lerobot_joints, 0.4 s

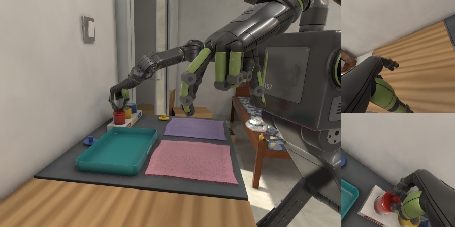R joints 99 72 -109 104 -130 63 -110, 527 -424 90, 6 -8 -100, 90 -42 9, 12, tips 15 31 124, 24 58 126, 6 58 125, -10 43 56, -22 42 51. L joints 86 62 -51 125 76 -101 55, 422 253 268, 0 0 -100, -100 0 0, 96, tips 15 12 123, 24 -105 124, 6 -106 125, -10 -40 66, -21 -39 60. Torso joints 396. Base. Camera 596 548 346, -28 -92 -28, -96 29 2
{"right_j1.pos": 99.5, "right_j2.pos": 71.5, "right_j3.pos": -108.6, "right_j4.pos": 104.0, "right_j5.pos": -130.2, "right_j6.pos": 62.6, "right_j7.pos": -110.1, "right_grip.pos": 12, "right_thumb_x.pos": 14.5, "right_thumb_y.pos": 31.3, "right_thumb_z.pos": 124.3, "right_index_x.pos": 24.3, "right_index_y.pos": 58.2, "right_index_z.pos": 125.6, "right_middle_x.pos": 5.7, "right_middle_y.pos": 58.2, "right_middle_z.pos": 124.6, "right_ring_x.pos": -9.8, "right_ring_y.pos": 43.2, "right_ring_z.pos": 55.9, "right_little_x.pos": -21.9, "right_little_y.pos": 41.9, "right_little_z.pos": 51.0, "left_j1.pos": 85.6, "left_j2.pos": 62.5, "left_j3.pos": -51.1, "left_j4.pos": 125.0, "left_j5.pos": 75.8, "left_j6.pos": -100.8, "left_j7.pos": 55.0, "left_grip.pos": 100, "left_thumb_x.pos": 15.1, "left_thumb_y.pos": 12.3, "left_thumb_z.pos": 123.0, "left_index_x.pos": 23.9, "left_index_y.pos": -105.4, "left_index_z.pos": 124.4, "left_middle_x.pos": 5.9, "left_middle_y.pos": -106.2, "left_middle_z.pos": 125.3, "left_ring_x.pos": -9.8, "left_ring_y.pos": -40.2, "left_ring_z.pos": 65.9, "left_little_x.pos": -21.4, "left_little_y.pos": -38.8, "left_little_z.pos": 60.0, "t1.pos": 396.3, "forward.pos": 0.0, "left.pos": 0.0, "turn_left.pos": 0.0}

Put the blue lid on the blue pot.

{"right_j1.pos": 99.2, "right_j2.pos": 65.6, "right_j3.pos": -107.2, "right_j4.pos": 101.8, "right_j5.pos": -130.0, "right_j6.pos": 68.8, "right_j7.pos": -102.4, "right_grip.pos": 37, "right_thumb_x.pos": 14.5, "right_thumb_y.pos": 21.1, "right_thumb_z.pos": 124.2, "right_index_x.pos": 24.3, "right_index_y.pos": 71.4, "right_index_z.pos": 125.4, "right_middle_x.pos": 5.7, "right_middle_y.pos": 72.3, "right_middle_z.pos": 125.1, "right_ring_x.pos": -9.8, "right_ring_y.pos": 41.0, "right_ring_z.pos": 60.6, "right_little_x.pos": -21.2, "right_little_y.pos": 39.5, "right_little_z.pos": 57.0, "left_j1.pos": 85.6, "left_j2.pos": 62.4, "left_j3.pos": -51.1, "left_j4.pos": 124.9, "left_j5.pos": 75.8, "left_j6.pos": -100.8, "left_j7.pos": 54.9, "left_grip.pos": 100, "left_thumb_x.pos": 15.0, "left_thumb_y.pos": 12.0, "left_thumb_z.pos": 123.1, "left_index_x.pos": 23.5, "left_index_y.pos": -105.5, "left_index_z.pos": 124.3, "left_middle_x.pos": 5.5, "left_middle_y.pos": -106.2, "left_middle_z.pos": 125.3, "left_ring_x.pos": -9.8, "left_ring_y.pos": -40.5, "left_ring_z.pos": 65.8, "left_little_x.pos": -21.3, "left_little_y.pos": -39.2, "left_little_z.pos": 60.0, "t1.pos": 396.3, "forward.pos": 0.0, "left.pos": 0.0, "turn_left.pos": 0.0}
